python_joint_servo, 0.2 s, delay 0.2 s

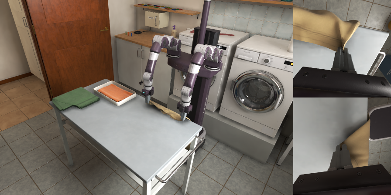R joints -11 68 -4 87 0 29 -79, 515 -101 847, -1 0 -100, -100 0 1, 3. L joints 5 67 -6 93 0 27 -5, 510 228 848, -1 0 -100, 0 100 0, 3. Torso joints 770. Base. Camera 1540 749 1727, -65 -54 -54, -65 76 2
right.servo_j([-0.188, 1.180, -0.063, 1.527, 0.006, 0.510, -1.386])
right.gripper.move(0.003)
left.servo_j([0.084, 1.171, -0.098, 1.615, -0.009, 0.465, -0.080])
left.gripper.move(0.003)
torso.move(0.770)
base.move(0.000, 0.000, 0.000)

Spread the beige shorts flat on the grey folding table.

right.servo_j([-0.170, 1.347, -0.138, 1.226, 0.001, 0.696, -1.391])
right.gripper.move(0.000)
left.servo_j([0.076, 1.336, -0.171, 1.302, -0.007, 0.678, -0.075])
left.gripper.move(0.005)
